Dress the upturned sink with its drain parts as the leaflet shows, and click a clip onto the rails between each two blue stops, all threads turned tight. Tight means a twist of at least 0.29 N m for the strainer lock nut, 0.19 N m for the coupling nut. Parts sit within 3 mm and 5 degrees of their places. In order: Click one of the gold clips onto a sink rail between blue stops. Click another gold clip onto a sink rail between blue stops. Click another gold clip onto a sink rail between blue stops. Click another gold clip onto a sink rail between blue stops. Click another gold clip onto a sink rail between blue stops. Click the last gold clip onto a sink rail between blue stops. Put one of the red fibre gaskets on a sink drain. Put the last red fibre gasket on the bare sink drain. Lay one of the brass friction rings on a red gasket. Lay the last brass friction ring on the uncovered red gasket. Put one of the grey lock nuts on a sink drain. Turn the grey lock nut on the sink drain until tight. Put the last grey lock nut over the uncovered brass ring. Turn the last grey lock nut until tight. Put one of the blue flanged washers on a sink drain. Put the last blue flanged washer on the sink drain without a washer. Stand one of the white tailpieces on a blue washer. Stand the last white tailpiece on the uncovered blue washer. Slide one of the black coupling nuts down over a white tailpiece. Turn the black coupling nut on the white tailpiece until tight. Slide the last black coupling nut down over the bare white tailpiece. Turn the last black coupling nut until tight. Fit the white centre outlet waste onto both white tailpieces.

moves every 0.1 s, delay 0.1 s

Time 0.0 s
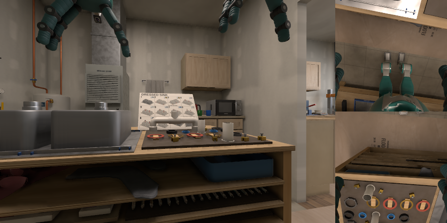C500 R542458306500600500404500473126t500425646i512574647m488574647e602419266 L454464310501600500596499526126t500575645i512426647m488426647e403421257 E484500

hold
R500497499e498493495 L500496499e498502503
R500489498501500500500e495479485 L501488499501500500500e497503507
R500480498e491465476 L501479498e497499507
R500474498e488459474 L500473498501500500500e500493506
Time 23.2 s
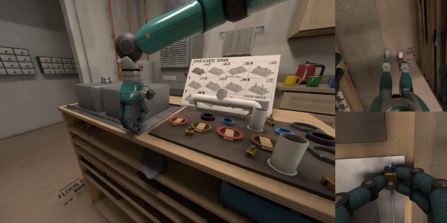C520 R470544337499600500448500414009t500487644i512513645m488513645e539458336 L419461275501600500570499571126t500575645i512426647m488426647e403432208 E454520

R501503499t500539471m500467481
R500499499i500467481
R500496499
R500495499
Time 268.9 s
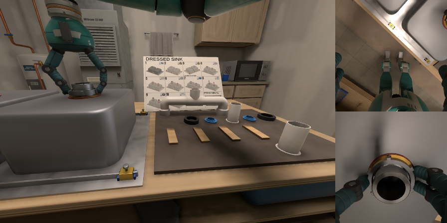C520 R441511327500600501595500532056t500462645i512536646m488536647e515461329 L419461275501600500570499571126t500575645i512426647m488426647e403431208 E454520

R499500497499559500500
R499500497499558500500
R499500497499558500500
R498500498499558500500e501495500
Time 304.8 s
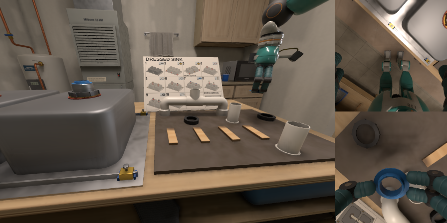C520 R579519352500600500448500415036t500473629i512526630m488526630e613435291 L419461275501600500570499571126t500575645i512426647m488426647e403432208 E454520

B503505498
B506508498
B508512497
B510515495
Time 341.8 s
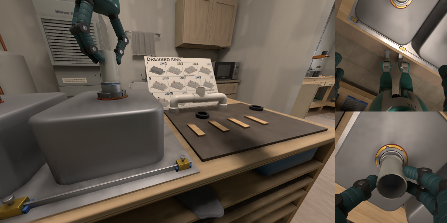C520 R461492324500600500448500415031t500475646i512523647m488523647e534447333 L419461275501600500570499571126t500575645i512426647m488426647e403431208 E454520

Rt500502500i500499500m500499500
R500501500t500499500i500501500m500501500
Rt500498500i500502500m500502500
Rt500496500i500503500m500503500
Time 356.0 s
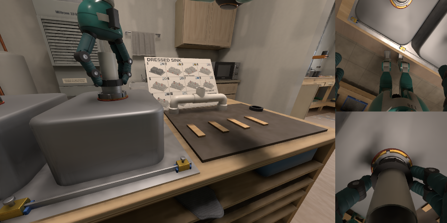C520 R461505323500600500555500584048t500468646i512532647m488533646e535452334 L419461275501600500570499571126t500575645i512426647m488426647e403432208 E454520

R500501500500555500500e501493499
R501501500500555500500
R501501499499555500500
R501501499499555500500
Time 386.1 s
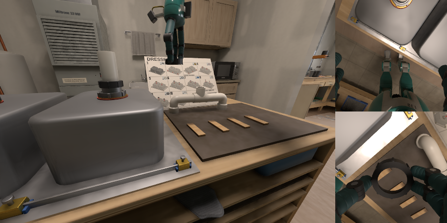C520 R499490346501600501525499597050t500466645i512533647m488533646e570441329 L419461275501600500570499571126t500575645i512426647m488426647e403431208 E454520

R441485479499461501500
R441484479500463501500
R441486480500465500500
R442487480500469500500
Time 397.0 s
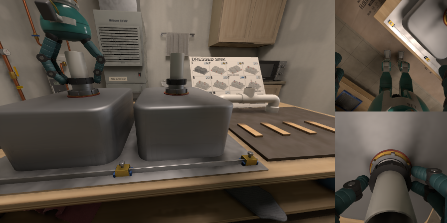C520 R439504328500600500406500465056t500461646i512535646m488534645e513436322 L419460275501600500570499571126t500575645i512426647m488426647e403431208 E454520

R500500500500495500500m500505501
R500500501500476500500t500500499m500502500e500501500
R500500501500456501500t500501500i500501500
R500500500500446501500
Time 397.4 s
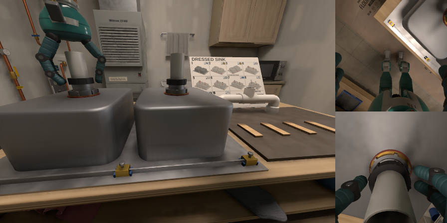C520 R439504328500600500418500443063t500459645i512538647m488540646e513436322 L419460275501600500570499571126t500575645i512426647m488426647e403431208 E454520

R500501500501444501500
R500500500501444501500
R500499500500445500500
R500500500500445500500
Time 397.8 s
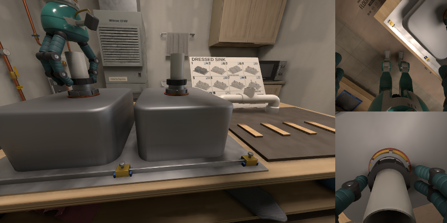C520 R439504327500600500488500401062t500460646i512539647m488540646e514439324 L419460275501600500570499571126t500575645i512426647m488426647e403431208 E454520

R500500500501444501500e500504502
R500500501501444501500
R500499500500444500500
R500501500500445500500
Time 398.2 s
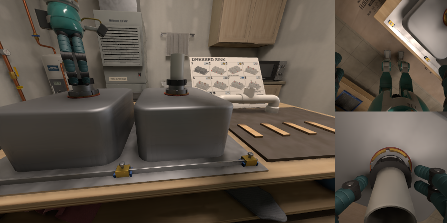C520 R439504328500600500566500425063t500460646i512539647m488540646e514442325 L419460275501600500570499571126t500575645i512426647m488426647e403431208 E454520

R499501500501445501500
R500500500501444501500
R500500500500444500500
R500500500500444500500e499503500
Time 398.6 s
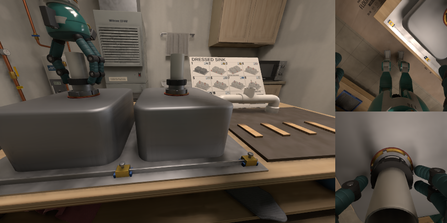C520 R439504328500600500600500500063t500460646i512539647m488540646e514445326 L419460275501600500570499571126t500575645i512426647m488426647e403431208 E454520

R500500500501444500500
R500500500501445501500
R500501500500445500500
R500500501500444500500
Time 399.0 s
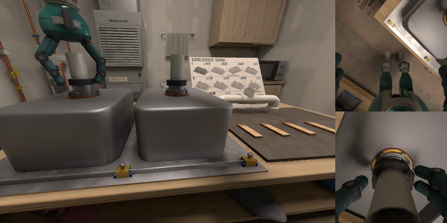C520 R439505328500600500567500574063t500460646i512539647m488540646e514448326 L419461275501600500570499571126t500575645i512426647m488426647e403432208 E454520

R500500500500444501500
R500500500500444501500
R500500500501444500500
R500500500501445500500e499501500
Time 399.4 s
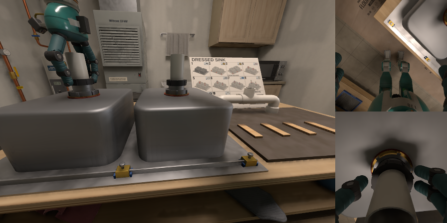C520 R439504328500600500488500599063t500460646i512539647m488540646e514450327 L419461275501600500570499571126t500575645i512426647m488426647e403432208 E454520

R500500500500445501500t500504500i500496500m500496500
R500499500500444501500t500505500i500495500m500495500
R500500500501448500500t500505500i500495500
R500500500501468500500t500505500i500495500m500495500
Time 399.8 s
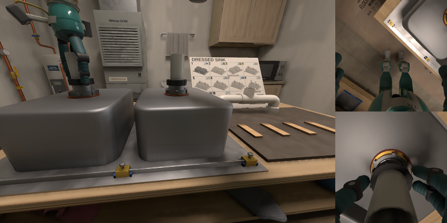C520 R439504328500600500418500558056t500463646i512536647m488536646e514452327 L419461275501600500570499571126t500575645i512426647m488426647e403431208 E454520

R500501500500489500500t500501500i500495500m500495500
Rt500500499i500495500m500495500
Ri500495500m500501500
R500500500500504500500i500495500
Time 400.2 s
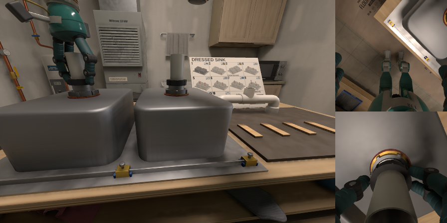C520 R439504328500600500409500541052t500462645i512531647m488533646e514452327 L419460275501600500570499571126t500575645i512426647m488426647e403431208 E454520

R500500500500523499500t500504500i500499500m500498500
R500500500499544499500t500509499i500496499m500494499
R501500500499554500500t500513498i500493498m500490498e501494500
R501500501500556500500i500491498
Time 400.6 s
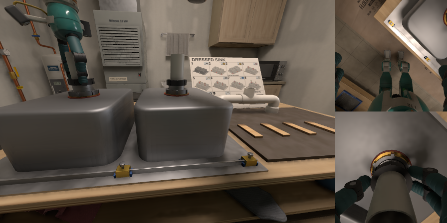C520 R439504327500600500436500577050t500465645i512530647m488533646e513452327 L419461275501600500570499571126t500575645i512426647m488426647e403431208 E454520

R501500501500556499500i500490498m500490499
R501500500499556499500
R502500500499556500500
R502500499500556500500
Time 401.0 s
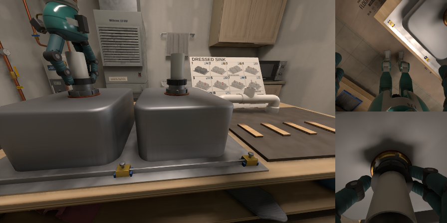C520 R439504328500600500515500599049t500465645i512530647m488533647e514450327 L419460275501600500570499571126t500575645i512426647m488426647e403431208 E454520

R502500498500555499500e500493498
R502500498499555499500
R501501497499556500500
R501501497499556500500
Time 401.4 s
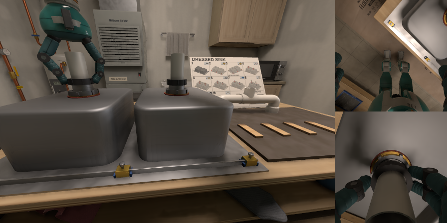C520 R439504328500600500584500554049t500465645i512530647m488532647e514447326 L419460275501600500570499571126t500575645i512426647m488426647e403431208 E454520

R501500496499555500500
R500500496499555499500e499492497
R499501496499555499500e499491496
R499501495499556500500
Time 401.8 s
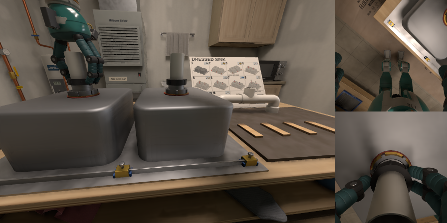C520 R440504328501600500596499473049t500465645i512530647m488532647e514445326 L419460275501600500570499571126t500575645i512426647m488426647e403431208 E454520

R498500496499556500500
R498501496499555500500
R497501496500555500500
R497500497500555500500
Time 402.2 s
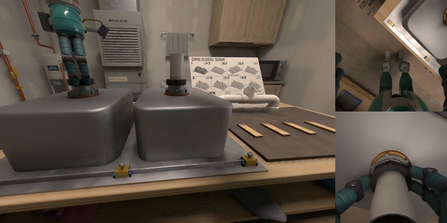C520 R440505328500600500544500410049t500465645i512530647m488532647e514442325 L419460275501600500570499571126t500575645i512426647m488426647e403431208 E454520

R497501497500555500500
R497501497500556500500
R497501498499556500500e498490495
R497501499499555500500t500509499i500494499m500494499
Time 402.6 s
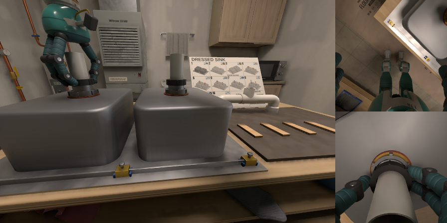C520 R440505328501600500462500408049t500464645i512529646m488531647e514440324 L419460275501600500570499571126t500575645i512426647m488426647e403431208 E454520

R497501499500555500500t500503500i500498500m500498500
R497501500500552500500t500499500i500501500m500501500
R498501500500533500500t500498500i500503500m500503500
Rt500497500i500504500m500504500
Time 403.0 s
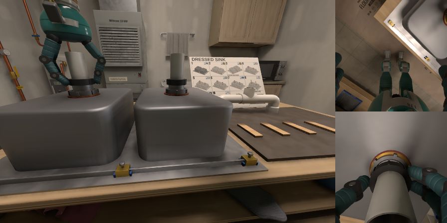C520 R440504328500600500408500461051t500462645i512530647m488532647e513436322 L419460275501600500570499571126t500575645i512426647m488426647e403431208 E454520

Rt500496500i500505500m500505500
Rt500495500i500508500m500506500
Rt500498500
R500500500500500500500t500501500
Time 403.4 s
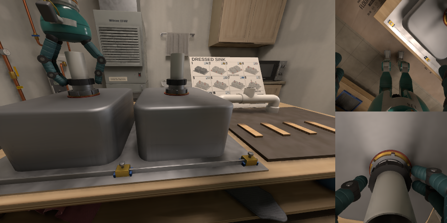C520 R439504327500600500407500464061t500458645i512536647m488537647e513435322 L419460275501600500570499571126t500575645i512426647m488426647e403431208 E454520

R500500500500488500500
R500500501500465500500t500501500
R500500501500449501500
R500500500500445501500
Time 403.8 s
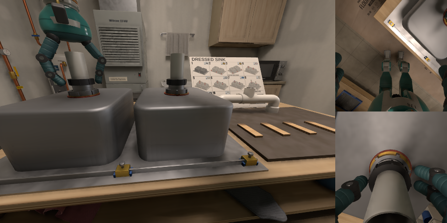C520 R439504328500600500424500435063t500459645i512539647m488539647e513437322 L419460275501600500570499571126t500575645i512426647m488426647e403431208 E454520

R500500500501445500500
R499500500501444501500
R500500500500444501500
R500500500500445500500e499504501
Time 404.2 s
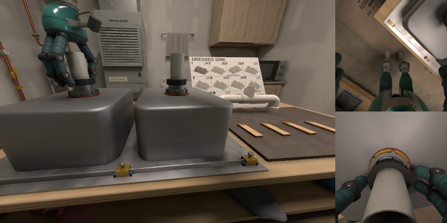C520 R439504328500600500499500400063t500459645i512539647m488539647e514440324 L419460275501600500570499571126t500575645i512426647m488426647e403431208 E454520

R500501500501445500500
R500500500501444501500
R500500500500444500500
R500500500500444500500
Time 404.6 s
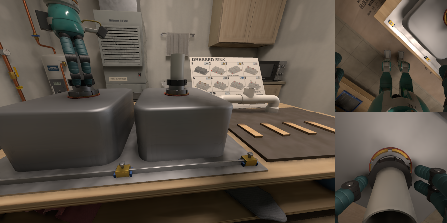C520 R439505328500600500574500432063t500459645i512539647m488539647e514443325 L419460275501600500570499571126t500575645i512426647m488426647e403431208 E454520

R500500500500444500500
R500500500500445501500
R500500500500445501500
R500500500501444500500e500501500
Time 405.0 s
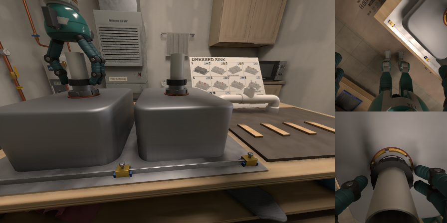C520 R439505327500600499599500510063t500459645i512539647m488539647e514446326 L419460275501600500570499571126t500575645i512426647m488426647e403431208 E454520

R500500500501444500500
R499499500500444501500
R500501500500444501500
R500500500500445501500
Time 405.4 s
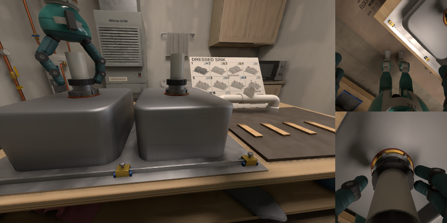C520 R439504328500600500558500581063t500459645i512539647m488539647e514448327 L419460275501600500570499571126t500575645i512426647m488426647e403431208 E454520

R500500500501445500500
R500500500501444500500
R500500500500444500500
R500501500500444500500
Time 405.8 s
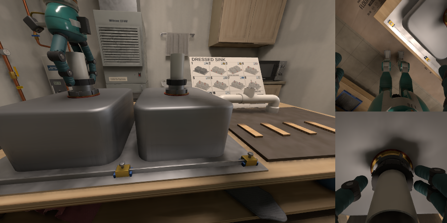C520 R439505328500600500478500597063t500459645i512539647m488539647e514450327 L419460275501600500570499571126t500575645i512426647m488426647e403431208 E454520

R500500500500444501500t500505500i500495500m500495500e501502501
R500500500500445501500
R500499500501457500500t500505500i500495500m500495500
R500500500501479500500t500505500i500495500m500495500
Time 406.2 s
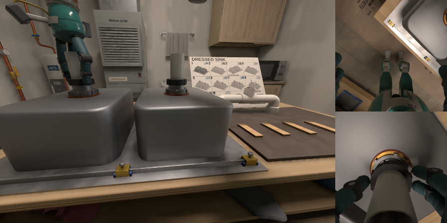C520 R439505328500600500414500550055t500463645i512536647m488536647e514452328 L419460275501600500570499571126t500575645i512426647m488426647e403431208 E454520

Rt500500501i500495500m500495500
Rt500499500i500495500m500495500
Ri500495500m500499500
Ri500495500
R501500500500504500500t500505499i500498499m500497499
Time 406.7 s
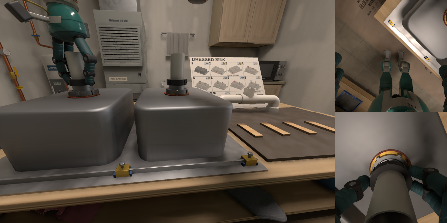C520 R439504328500600500409500541052t500463646i512530647m488532647e514452328 L419460275501600500570499571126t500575645i512426647m488426647e403431208 E454520

R501500500499523500500t500510499i500496499m500493499
R501500500499544500500t500513498i500493498m500490498
R500500500500554499500i500492498
R500501500500556499500t500510498i500490498m500488498e499493498
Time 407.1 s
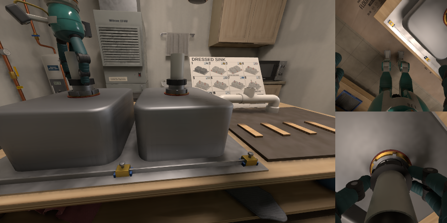C520 R439505327500600500428500569048t500466645i512530647m488532647e514452328 L419460275501600500570499571126t500575645i512426647m488426647e403431208 E454520

R501500500499556500500
R501500499499556500500
R501501499499556499500m500489498
R501500498499556499500
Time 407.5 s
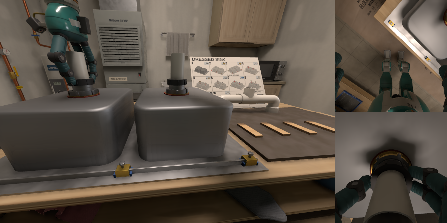C520 R439504328500600500504500600047t500466645i512530646m488532647e514450327 L419460275501600500570499571126t500575645i512426647m488426647e403431208 E454520

R501500498499556500500
R501501497499555500500
R500501497499555499500e500492497
R500501497499556499500
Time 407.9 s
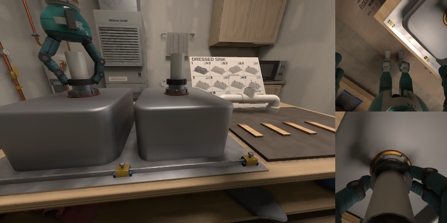C520 R439505328500600500578500563047t500466645i512530646m488531647e514448327 L419460275501600500570499571126t500575645i512426647m488426647e403431208 E454520

R500500496499556500500
R499500496499555500500
R499501496499555500500
R498501496500556500500
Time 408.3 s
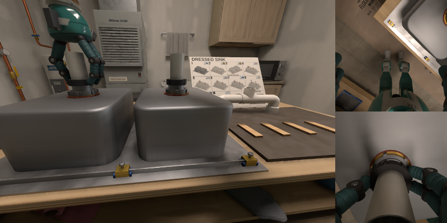C520 R440505328500600500599500484047t500466645i512529646m488531647e514445326 L419460275501600500570499571126t500575645i512426647m488426647e403431208 E454520

R498501496500556500500
R498501497499555500500
R497501497499555500500e498492496
R497501497499556500500
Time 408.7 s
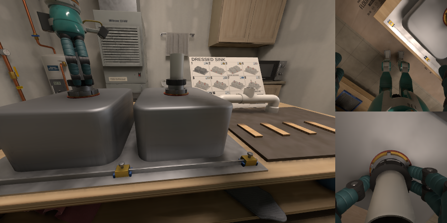C520 R440505328500600500553500415047t500466645i512529646m488531647e514443325 L419460275501600500570499571126t500575645i512426647m488426647e403431208 E454520

R497501498499556500500
R497501499500556500500
R497501499500556500500
R498501499500555500500t500509499i500494499m500493499
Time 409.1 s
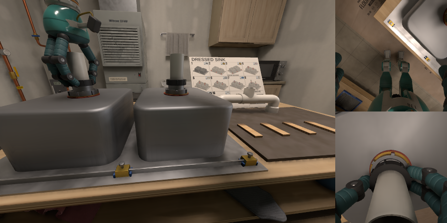C520 R440505328500600500472500404047t500465645i512529646m488530647e513440324 L419460275501600500570499571126t500575645i512426647m488426647e403431208 E454520

R498501499499555500500t500503500i500498500m500498500e498491495
R498501500499552500500t500499500i500501500m500501500
R499501500500533500500t500498500i500502500m500502500
Rt500497500i500504500m500503500
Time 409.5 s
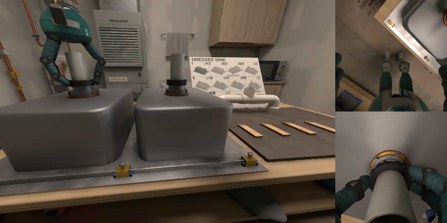C520 R440505328500600500411500455049t500464646i512529647m488531647e513437322 L419460275501600500570499571126t500575645i512426647m488426647e403431208 E454520

Rt500496500i500505500m500505500
R500500500500500500500t500494500i500510500m500507500
Rt500497500i500508500
Rt500499500i500505500
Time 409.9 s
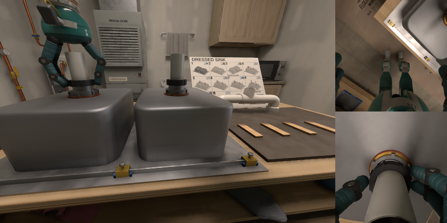C520 R439505328500600500406500465058t500460646i512534646m488536647e513436322 L419460275501600500570499571126t500575645i512426647m488426647e403431208 E454520

R499500500500496500500t500501500
R499500500500476500500
R500500500500454501500
R501500501500444501500
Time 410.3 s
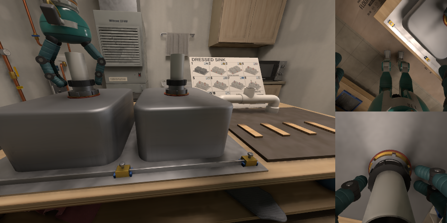C520 R439505327500600500413500450063t500459646i512539646m488539647e513437322 L419460275501600500570499571126t500575645i512426647m488426647e403431208 E454520

R500500501500443500500
R500500500501443500500
R499500499500442501500
R500500500500442501500
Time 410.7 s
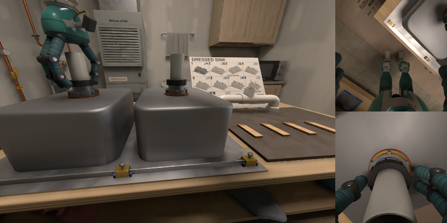C520 R439505328500600500480500402063t500459646i512539646m488539647e513441324 L419460275501600500570499571126t500575645i512426647m488426647e403431208 E454520

R500500501501443501500e500504502
R500500500501443500500
R500500500500443500500
R500500500500442500500
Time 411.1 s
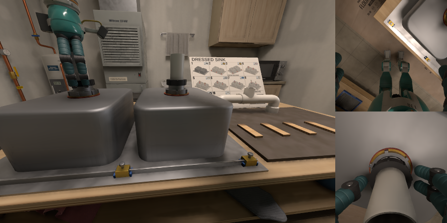C520 R439505328500600500563500422063t500459646i512539646m488539647e514443325 L419460275501600500570499571126t500575645i512426647m488426647e403431208 E454520

R500500500501442501500
R500500500501443501500
R500500500500443500500
R500501500500442500500e499503501
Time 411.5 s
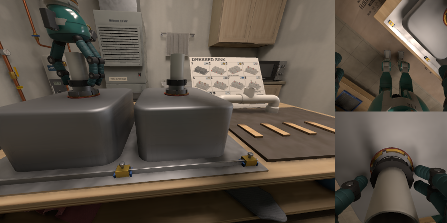C520 R439505328500600500600500498063t500459646i512539646m488539647e514446326 L419460275501600500570499571126t500575645i512426647m488426647e403431208 E454520

R500500500500442501500t500504500i500496500m500496500
R500499500500443501500t500505500i500495500m500495500
R500499500501447500500t500505500i500495500m500495500
R500501500501467500500t500505500i500495500m500499500
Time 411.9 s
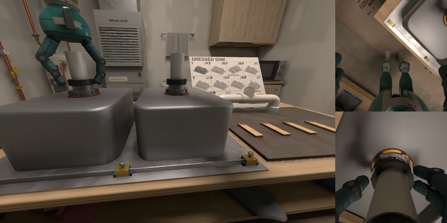C520 R439505328500600500566500575058t500462646i512537647m488537647e514448327 L419460275501600500570499571126t500575645i512426647m488426647e403431208 E454520

R500501500500488500500t500505500i500501500
R500500500t500505500i500501500m500501500
Rt500502500i500501500
R500500500500504500500t500504499i500495499m500496499
